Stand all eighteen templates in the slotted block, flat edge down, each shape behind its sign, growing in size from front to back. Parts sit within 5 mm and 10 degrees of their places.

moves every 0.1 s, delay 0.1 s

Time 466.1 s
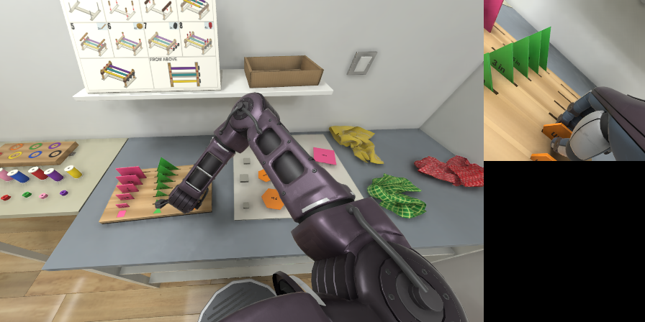C547 R452632333493598517487482598005t512529604i519547605m506546605r491535550l482534546e504550325 E472547

Rt500498500m500502500
Rt500498500
R499499499
R499498499
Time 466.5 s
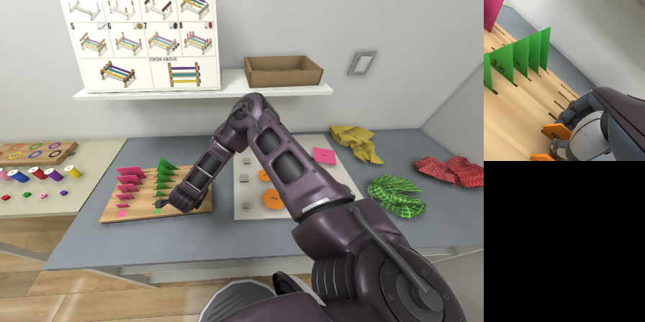C547 R452632333493598517487482598010t512528604i519551605m506550605r491535550l482534546e504550325 E472547

R500497499
R500495499t501501500i500501500m500502500r500499502l500500501
R500494499r500498503l500500502
R499493498l500500502
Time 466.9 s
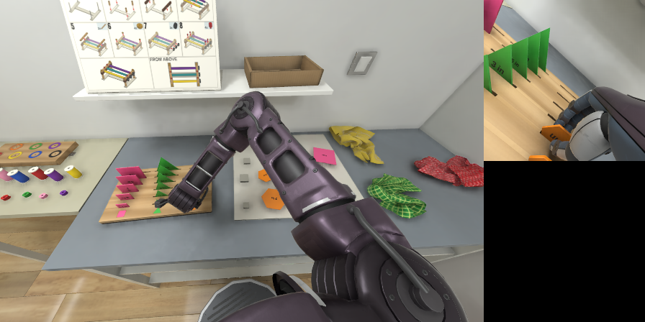C547 R452631333493598517487482598011t512527604i519551605m506550605r491535551l482534546e505549325 E472547

R500492498r500499502
R500491499t500493501i501507500m500507500r500500502l500500501
R502490502t500481501i501519500m500519500l500500501
R506488505500501500500t500477500i500522500m500522500l500500501e504484499
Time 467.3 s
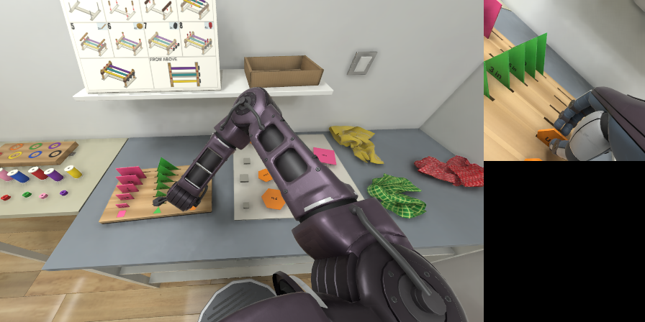C547 R452628333493598517486482598014t513527604i520553605m506553605r491533554l482534548e505547325 E472547

R514487511499503500500t500482500m500517500r500501501e508478499
R522487518499505499500e519478502
R532491528498506499500i500503500e532487506
R539496534498507499500e541495508
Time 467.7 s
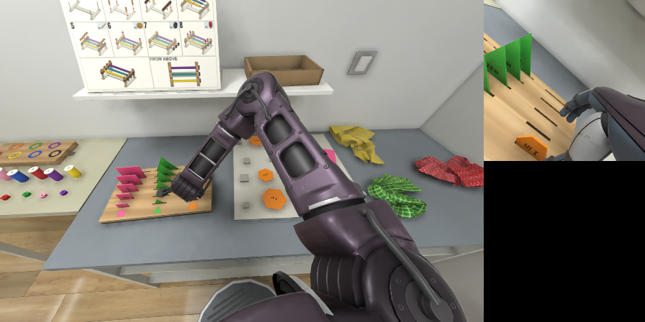C547 R457623338494599516490483598057t513504605i520574605m506574605r492534555l482534549e510540325 E472547

R544499538498508499500e544499507
R544500538498508499500e544503505
R544500538498509499500e549510504
R544500538498509499500e549515502
